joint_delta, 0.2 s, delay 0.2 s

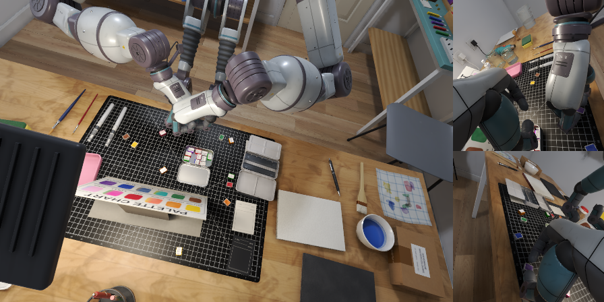R joints 58 36 -59 127 35 -68 16, 514 45 7, 2 3 -100, 57 82 4, 7, tips 23 38 133, 26 78 136, 9 54 87. L joints 58 40 -35 120 63 -79 -13, 602 89 98, 0 0 -100, -42 91 0, 10, tips 24 -37 133, 26 -80 135, 9 -54 93. Torso joints 421. Base. Camera 948 177 654, -49 5 -87, -21 96 17

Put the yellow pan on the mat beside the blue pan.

R507499504509507488504501t501500500i500501500m500501505 L500500500500500500500501t500500500i500501500m500500500 B500500500
